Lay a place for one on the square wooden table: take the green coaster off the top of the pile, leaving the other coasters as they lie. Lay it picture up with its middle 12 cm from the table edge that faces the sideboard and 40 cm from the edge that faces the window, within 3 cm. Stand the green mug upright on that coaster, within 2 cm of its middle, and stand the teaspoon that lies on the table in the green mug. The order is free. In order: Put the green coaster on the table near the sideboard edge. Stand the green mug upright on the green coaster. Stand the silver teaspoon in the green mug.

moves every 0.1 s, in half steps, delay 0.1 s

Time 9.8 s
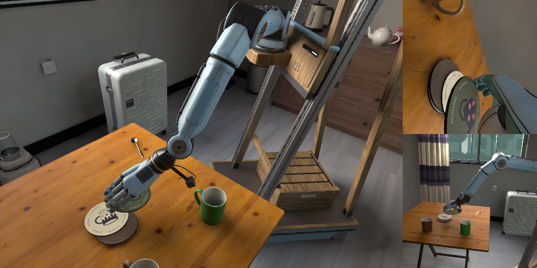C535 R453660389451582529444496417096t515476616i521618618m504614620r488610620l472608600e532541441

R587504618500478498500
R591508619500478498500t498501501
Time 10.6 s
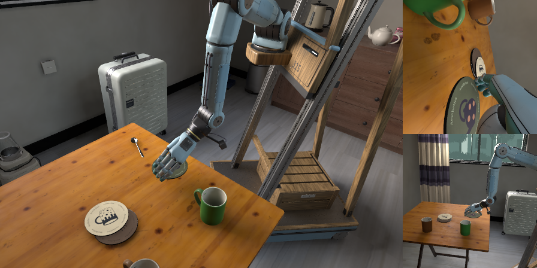C535 R480665427447583517466497406096t515476616i521617617m504614620r488610620l472608600e520527451

R512560517
R505550506
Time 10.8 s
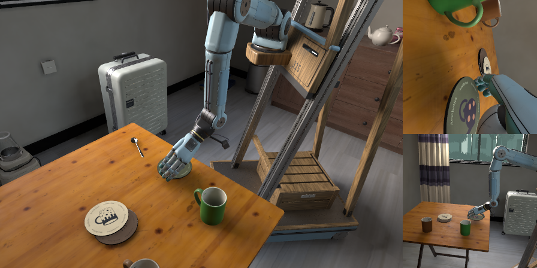C535 R483670431446583515469497405096t515476616i521617617m504614620r488610620l472608600e519532451

R500534500
R502518500
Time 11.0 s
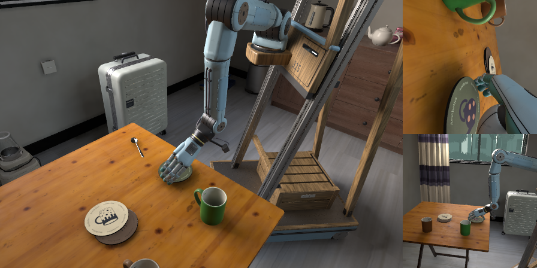C535 R483675432446583515469497405096t515476616i521617617m504614620r488610620l472608600e518537450

hold
hold
